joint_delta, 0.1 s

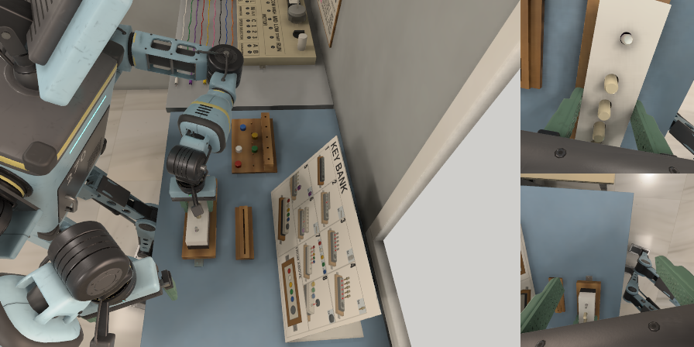R joints 139 68 -86 119 -70 108 -66, 392 -330 305, 1 -1 -100, -86 -50 0, 110. L joints 107 13 -94 110 80 -87 21, 375 -12 68, 0 0 -100, -97 -23 0, 55. Torso joints 417. Base. Camera 609 -436 920, -9 55 -83, 98 19 2

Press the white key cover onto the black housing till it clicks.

R501499500496500501497500 L484498485490481513496490 T499 B500500500
